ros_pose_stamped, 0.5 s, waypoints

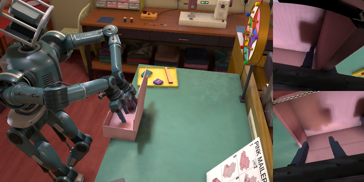R 511 -71 963, 37 0 -93, 0 100 -1, 55. L 529 113 883, 49 3 -87, 2 100 4, 24. Base. Camera 765 -1011 1848, -16 78 -60, 98 20 -1
right_pose: {position: {x: 0.5107, y: -0.0711, z: 0.9634}, orientation: {x: -0.002, y: 0.982, z: -0.002, w: 0.187}}
right_gripper: {position: 0.0555}
left_pose: {position: {x: 0.5291, y: 0.1134, z: 0.8830}, orientation: {x: 0.014, y: 0.967, z: 0.019, w: 0.252}}
left_gripper: {position: 0.0238}
base: {forward: 0.0000, left: 0.0000, turn_left: 0.000}

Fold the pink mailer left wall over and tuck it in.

right_pose: {position: {x: 0.5158, y: -0.0864, z: 0.9694}, orientation: {x: -0.003, y: 0.980, z: -0.003, w: 0.198}}
right_gripper: {position: 0.0285}
left_pose: {position: {x: 0.5311, y: 0.1138, z: 0.8810}, orientation: {x: 0.018, y: 0.968, z: 0.027, w: 0.250}}
left_gripper: {position: 0.0244}
base: {forward: -0.0001, left: -0.0001, turn_left: 0.000}
